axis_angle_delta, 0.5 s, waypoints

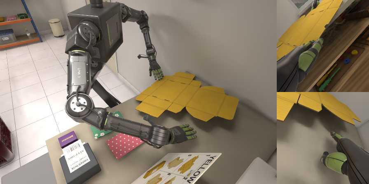R 517 -369 806, 9 8 -99, 68 72 12, 62, tips 19 73 107, 27 146 94, 5 154 102, -18 148 94, -39 125 83. L 318 191 740, 16 -30 -94, -45 83 -34, 30, tips 55 -104 74, 27 -144 97, 4 -155 101, -18 -145 97, -39 -120 89. Base. Camera 441 -768 1460, -19 71 -67, 97 26 0

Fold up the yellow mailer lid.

right position: 0.0 0.0 0.0; gripper: 6.2; index: 0.1 0.0 -0.1; ring: 0.0 0.0 0.0; little: 0.0 0.0 0.0
left position: -0.1 0.1 -0.6; rotation: 0.71 0.69 0.17 0.9; gripper: 2.8; index: 0.0 0.1 0.0; middle: 0.0 0.5 0.6; ring: 0.1 0.4 0.3; little: -0.1 -0.3 -0.4
base: 0.0 0.0 0.0
